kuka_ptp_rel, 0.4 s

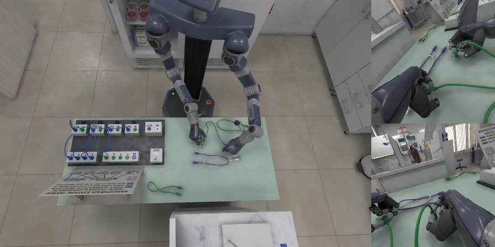R joints -78 18 42 75 -41 -21 89, 497 187 766, 33 75 -58, 94 -26 20, 2, tips 19 33 106, 18 57 109, 6 44 63, -10 43 56, -22 42 51. L joints 72 43 -65 78 71 -75 -37, 486 328 760, -11 -20 -97, -86 50 0, 2, tips 18 -34 106, 19 -57 107, 6 -45 63, -10 -43 56, -22 -42 51. Torso joints 511. Base. Camera 857 102 1963, -36 -5 -93, -24 97 4

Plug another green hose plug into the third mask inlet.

R: GRIP(0.0)
L: PTP_REL {A1 -0.25, A2 -0.92, A3 -0.15, A4 -1.40, A5 -0.43, A6 1.04, A7 -1.42}
L: GRIP(0.0)
L: SET_thumb({thumb_x -0.9, thumb_y 9.9, thumb_z 5.9})
L: SET_index({index_x -2.0, index_y -8.1, index_z 6.0})
L: SET_middle({middle_x 0.0, middle_y 0.0, middle_z -1.1})
